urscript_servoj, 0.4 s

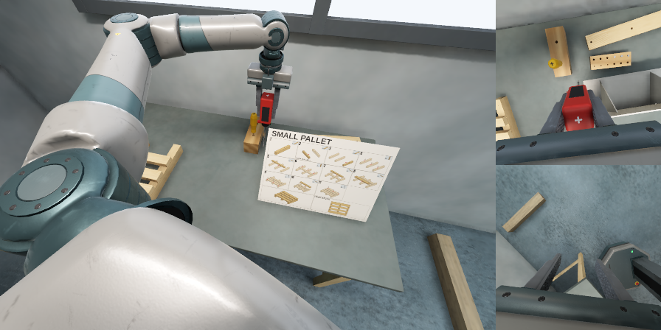R joints 109 90 -107 117 -89 91 -39, 423 -543 278, 0 0 -100, -91 41 0, 76. L joints 90 54 -89 103 90 -91 72, 601 332 276, 1 0 -100, 40 -92 0, 42. Torso joints 772. Base. Head 37 54. Camera 114 44 728, 47 36 -81, 61 -80 0
servoj([1.9049, 1.5674, -1.8759, 2.0434, -1.5588, 1.5898, -0.6777]) # right
rq_move(103) # right
servoj([1.5785, 0.9376, -1.5585, 1.7944, 1.5717, -1.5798, 1.2637]) # left
rq_move(172) # left
set_torso([0.772])
set_base([0.000, 0.000, 0.0000])
set_head([0.6501, 0.9392])

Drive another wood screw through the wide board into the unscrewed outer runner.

servoj([1.9034, 1.5668, -1.8774, 2.0429, -1.5607, 1.5873, -0.6780]) # right
servoj([1.5781, 1.2253, -1.5573, 2.0231, 1.5799, -1.5861, 1.2045]) # left
rq_move(192) # left
set_torso([0.774])
